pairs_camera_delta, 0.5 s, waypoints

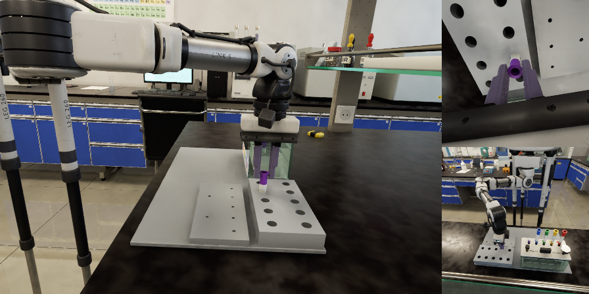R 92 54 580, -4 95 30, -100 -4 0, 20. Base. Camera 302, 4 -95 -30

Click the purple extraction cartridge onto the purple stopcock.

position x=+1 y=-33 z=-10 rotation rx=+0.0 ry=-0.3 rz=-0.1 grip=-20 | base forward=+0 left=+0 turn_left=+0.0
